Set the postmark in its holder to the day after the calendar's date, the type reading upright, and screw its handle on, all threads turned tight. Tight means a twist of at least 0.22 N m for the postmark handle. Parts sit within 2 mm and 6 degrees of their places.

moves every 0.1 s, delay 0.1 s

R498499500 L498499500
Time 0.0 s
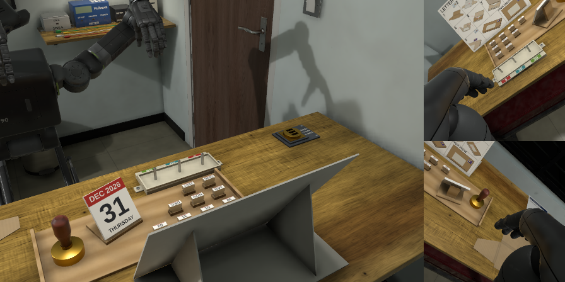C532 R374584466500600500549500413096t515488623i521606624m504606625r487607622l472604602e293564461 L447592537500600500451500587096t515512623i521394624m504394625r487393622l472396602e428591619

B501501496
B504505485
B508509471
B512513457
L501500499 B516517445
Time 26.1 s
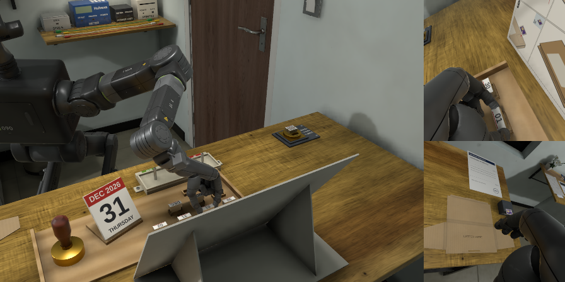C532 R347584436500600500498500400096t515488623i521606624m504606625r487607622l472604602e274564473 L497653424513597478413500450015t515476624i516435626m507456569r490460562l479461556e470593500

L501478504m500500497r500500497l500500498
L505473509m500500497l500500498
L514470520m500500497r500499497l500499498
L524472533
L531477543m500499497l500499498
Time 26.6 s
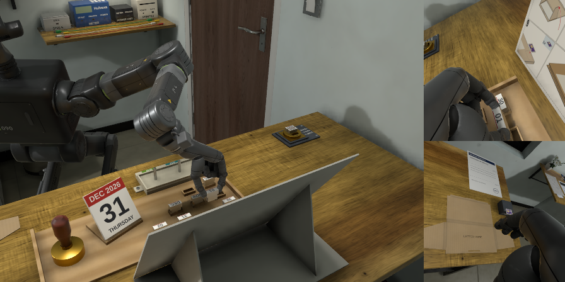C532 R347584436500600500498500400096t515488623i521606624m504606625r487607622l472604602e274564473 L502641431513597477413500450015t515476624i516435626m507456565r490459558l479460553e472592508

L534483547e510513543
L535488548r500499499l500499499e503503542
L535490549e499497542
L535492550e497497541
L536494550r499499499e494496538
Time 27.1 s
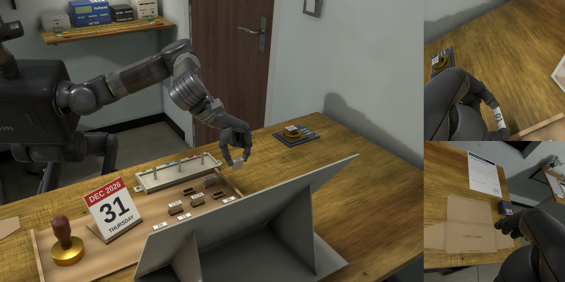C532 R347583436500600500498500400096t515488623i521606624m504606625r487607622l472604602e274564473 L519636453512597477413499451016t515476624i516435626m507455563r490458557l478459551e475595530

L536496550e494500535
L536497550e493501533
L535498549
L536499550
L536499549
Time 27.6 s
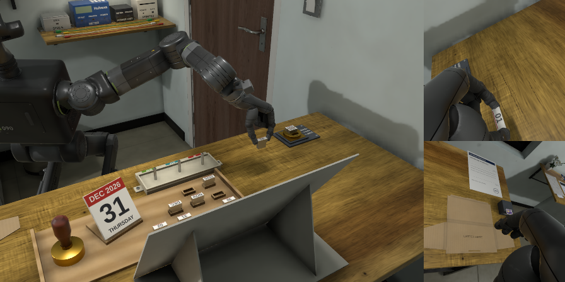C532 R347584436500600500498500400096t515488623i521606624m504606625r487607622l472604602e274564473 L538635478512597477413499450016t515476624i516435626m507455563r490458556l478458551e471595546

L535500549
L535501549
L535503549
L535505548t503480495r500499500
L534508547
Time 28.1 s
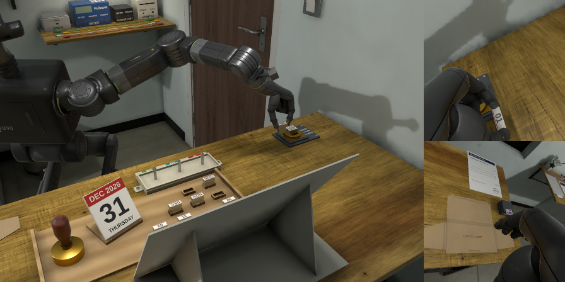C532 R347583436500600500498500400096t515488623i521606624m504606625r487607622l472604602e274564473 L556637502512597477413499450016t515476624i516435626m507455563r490457556l478458551e469598554

L532512544
L528518539
L520520528
L511517516
L503511506
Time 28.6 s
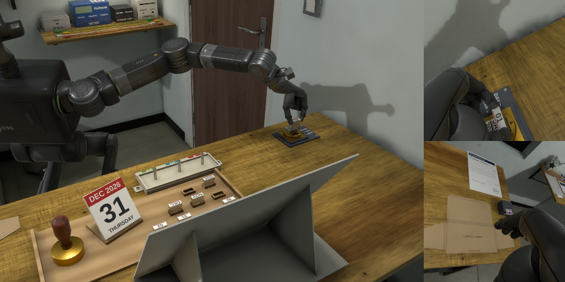C532 R347583436500600500498500400096t515488623i521606624m504606625r487607622l472604602e274564473 L568646518512597477413499450016t516476624i516435626m507455563r490457556l478458551e470605556

L500504501
hold
hold
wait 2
L498501500
L498503500501500500500
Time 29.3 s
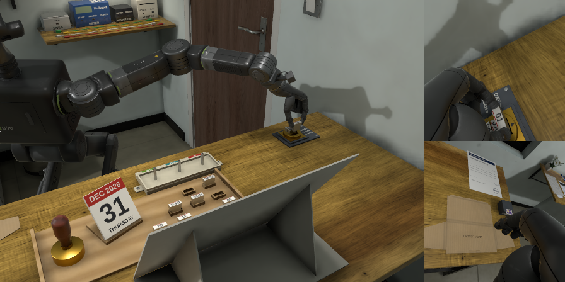C532 R347583436500600500498500400096t515488623i521606624m504606625r487607622l472604602e274564473 L568648519513597478413500450016t516476624i516435626m507455563r490457556l478458551e470605556

L498504501502500499500
L498504500
L498504500
L499503500
L499502501
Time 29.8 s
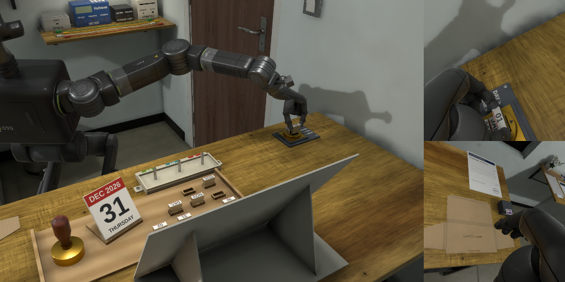C532 R347583436500600500498500400096t515488623i521606624m504606625r487607622l472604602e274564473 L568651519513597479413501450016t516476624i516435626m507455563r490457556l478458551e470606556

L499502501
L499502500
L499502500
L499503500
L499504501
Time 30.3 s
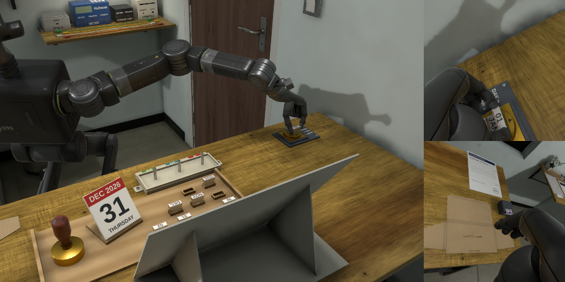C532 R347583436500600500498500400096t515488623i521606624m504606625r487607622l472604602e274564473 L568652519513597479413501450016t516476624i516435626m507455563r490457556l478458551e470606556

L499504500
L499504500
hold
hold
hold
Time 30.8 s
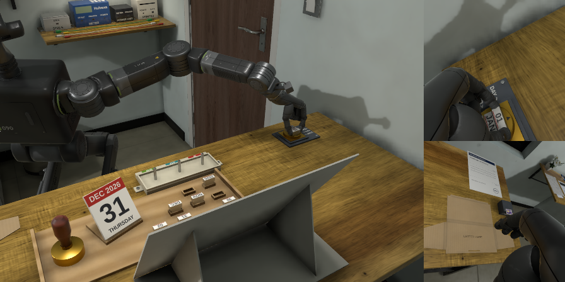C532 R347583436500600500498500400096t515488623i521606624m504606625r487607622l472604602e274564473 L568655519513597479413501450016t516476624i516435626m507455563r490457556l478458551e471607557

Lt501487497i501513496
L499497500t500497499i500503499
L499494500t500501500i500499500
L499491500t500501500i501499500
L499486501t500502500i500499500
